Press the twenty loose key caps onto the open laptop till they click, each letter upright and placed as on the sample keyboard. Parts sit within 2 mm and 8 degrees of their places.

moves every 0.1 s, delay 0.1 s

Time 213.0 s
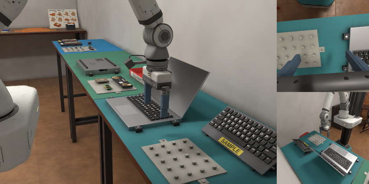C519 R514582454500600500465500594110e466447430

hold
hold
hold
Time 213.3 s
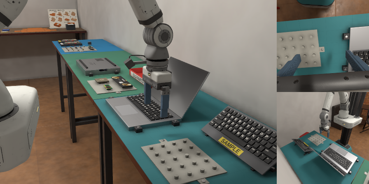C519 R514582454500600500465500594110e466447430

done
